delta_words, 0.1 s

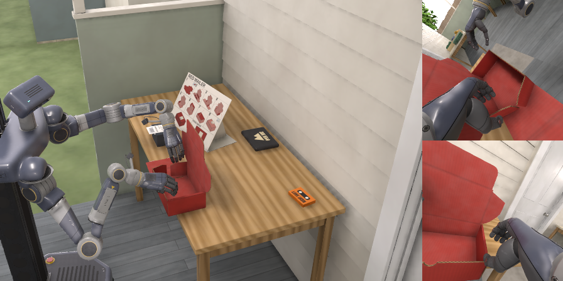R -177 1169 1510, 38 88 30, 92 -38 -7, 39, tips 15 22 124, 21 77 125, 4 76 125, -12 77 122, -28 79 109. L -173 1186 1783, 16 99 6, -21 -3 98, 45, tips 15 -17 124, 21 -77 125, 4 -77 125, -12 -77 121, -28 -78 110. Base. Camera 2085, 0 52 85, 100 0 0

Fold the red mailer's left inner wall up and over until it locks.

R down 1 tipaway 0 open 5t499495500i500500500m500501500r500500500l500500500 L right 1 tipaway 0 open 1t500500500i500501500m500500500r500500500l500499500 B500500500
